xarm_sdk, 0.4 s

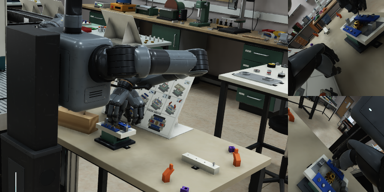R 262 -27 108, -14 -2 -99, -95 -27 14, 0, tips 18 42 122, 24 58 125, 6 55 125, -13 41 61. L 445 60 46, 0 0 -100, 9 100 0, 19, tips 17 -29 123, 25 -64 125, 6 -64 125, -13 -41 67. Base. Camera -892 -1221 734, 71 64 -29, 69 -72 8
right.set_servo_cartesian([261.6, -26.6, 108.4, 172.2, 1.1, -74.3])
right.set_gripper_position(0)
right.move_thumb(17.7, 42.1, 122.0)
right.move_index(24.5, 58.3, 125.2)
right.move_middle(5.6, 54.7, 125.3)
right.move_ring(-13.3, 41.1, 60.6)
left.set_servo_cartesian([444.7, 60.4, 45.6, 179.8, 0.0, 175.0])
left.set_gripper_position(164)
left.move_thumb(16.9, -29.2, 123.3)
left.move_index(25.1, -64.0, 124.7)
left.move_middle(5.6, -64.4, 124.9)
left.move_ring(-13.1, -40.5, 66.5)
base.move(0.0, 0.0, 0.0)

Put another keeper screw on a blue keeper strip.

right.set_servo_cartesian([263.1, -27.1, 95.3, 172.2, 1.1, -74.3])
right.set_gripper_position(1)
right.move_thumb(18.0, 47.0, 120.3)
right.move_index(24.4, 55.2, 124.3)
right.move_middle(5.6, 52.4, 124.4)
right.move_ring(-13.2, 41.2, 60.6)
left.set_servo_cartesian([444.7, 60.3, 45.6, 179.8, 0.0, 175.0])
left.set_gripper_position(168)
left.move_thumb(17.0, -28.8, 123.1)
left.move_index(24.7, -64.6, 124.7)
left.move_middle(5.6, -64.3, 125.0)
left.move_ring(-13.3, -40.7, 66.6)
